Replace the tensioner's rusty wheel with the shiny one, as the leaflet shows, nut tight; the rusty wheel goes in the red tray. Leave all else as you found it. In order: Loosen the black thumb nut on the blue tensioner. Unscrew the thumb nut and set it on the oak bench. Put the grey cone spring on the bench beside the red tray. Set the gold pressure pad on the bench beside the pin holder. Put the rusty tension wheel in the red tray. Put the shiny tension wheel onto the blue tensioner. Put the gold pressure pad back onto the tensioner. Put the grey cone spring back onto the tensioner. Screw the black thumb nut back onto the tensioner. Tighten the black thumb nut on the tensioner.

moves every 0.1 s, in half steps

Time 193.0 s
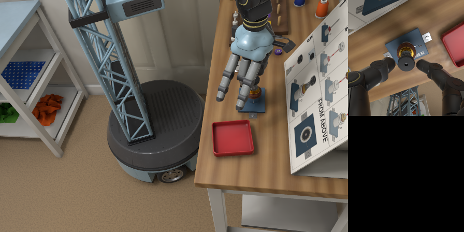C550 R533663417500600500431501428038t500468676i530624658m500529678r470625657e490514488

R500502500500604500500
R500502500500606500500
R500504500501606502500
R500504500501606502500
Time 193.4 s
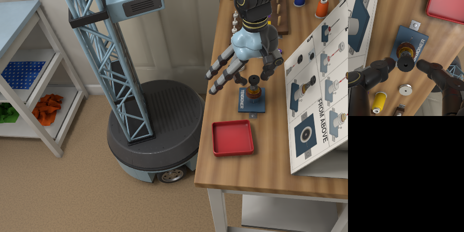C550 R533664417500600501400500494038t500468676i530625657m500529678r470625657e497516494

R500502500498604501500e537514527
R500500500498604501500
R500500500500604500500
R500500500500604500500
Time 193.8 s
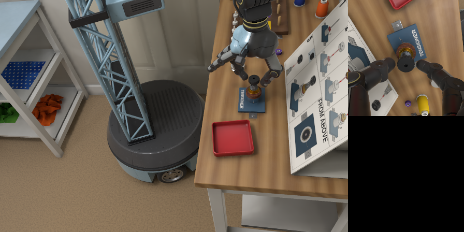C550 R533664417501600500422500563038t500468676i530625657m500529678r470625657e505519500

R498500501501576502500
R500500500500536500500
hold
hold
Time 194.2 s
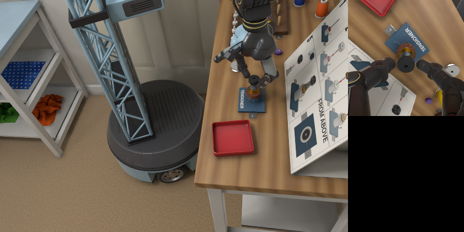C550 R533664417500600500441500580038t500468676i530625657m500529678r470625657e509521503

hold
R498500501500496500500t500502500m500498500
R498498501500494500500t500504500m500495500
R500498500500494500500t500504500
